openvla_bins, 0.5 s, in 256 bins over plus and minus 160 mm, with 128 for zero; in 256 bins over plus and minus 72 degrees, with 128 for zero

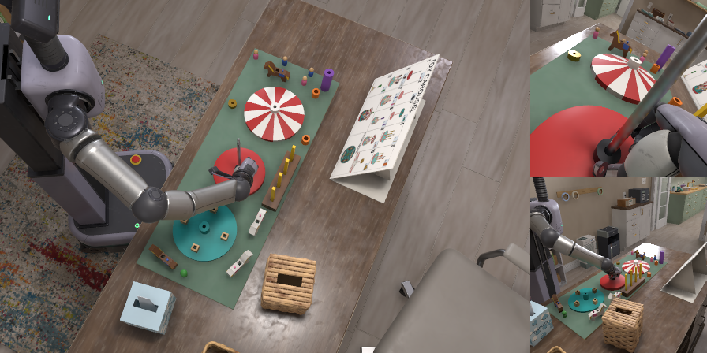R -81 -24 1738, -33 10 94, 64 -71 29, 14, tips 13 20 104, 13 56 105, 6 37 56, -8 35 49. Base. Camera 1671, 4 -35 -93

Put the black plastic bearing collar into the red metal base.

128 128 128 128 128 128 50 127 122 129 127 134 129 128 128 128 128 128 128 128 128 128
